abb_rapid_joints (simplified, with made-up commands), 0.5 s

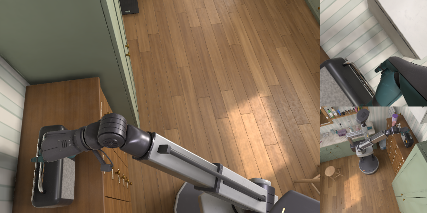R joints -65 131 262 25 -68 -34, 273 710 1550, 14 51 -85, -19 86 48, 56, tips 15 -4 122, 16 98 120, 6 36 87, -9 32 79, -18 32 70. Torso joints 685. Camera 88 426 2205, 41 -7 -91, -15 -99 1
MoveAbsJ [-65.5,130.9,262.3,24.7,-67.7,-33.7], v10, fine, tool0;
g_MoveTo 55.7;
Set_thumb [15.4,-3.5,122.1];
Set_index [15.5,98.0,120.3];
Set_middle [6.0,36.4,86.8];
Set_ring [-8.6,31.6,78.5];
Set_little [-18.0,32.3,70.1];
Set_torso [685.2];

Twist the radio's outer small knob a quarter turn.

MoveAbsJ [-61.6,131.3,229.5,32.0,-76.1,-69.9], v300, fine, tool0;
g_MoveTo 29.4;
Set_thumb [15.3,14.5,122.1];
Set_index [15.4,78.9,123.3];
Set_middle [6.0,36.3,86.6];
Set_ring [-8.6,31.4,78.1];
Set_little [-17.8,32.5,70.7];
